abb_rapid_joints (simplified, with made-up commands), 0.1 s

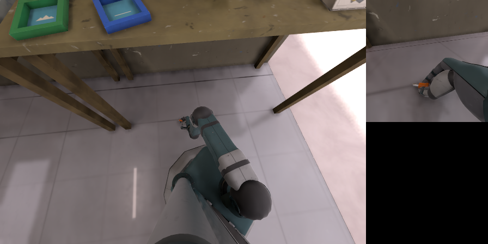R joints -62 97 86 -60 59, 276 495 14, -23 67 -70, 95 33 0, 4, tips 15 32 124, 16 57 126, 7 44 67. Torso joints 102. Base. Camera -18 210 1027, 27 24 -93, 66 -75 0
MoveAbsJ [-62.5,97.2,86.4,-59.5,59.5], v10, fine, tool0;
g_MoveTo 3.9;
Set_thumb [15.2,31.7,124.4];
Set_index [16.0,57.1,126.0];
Set_middle [6.7,44.1,66.7];
Set_torso [101.8];
Set_base [0.0,0.0,0.0];

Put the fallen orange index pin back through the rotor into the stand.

MoveAbsJ [-62.5,95.1,88.9,-60.0,59.4], v100, fine, tool0;
g_MoveTo 0.0;
Set_thumb [17.5,43.2,120.8];
Set_index [18.0,44.4,121.4];
Set_middle [6.7,44.1,64.2];
Set_base [0.3,0.0,0.0];
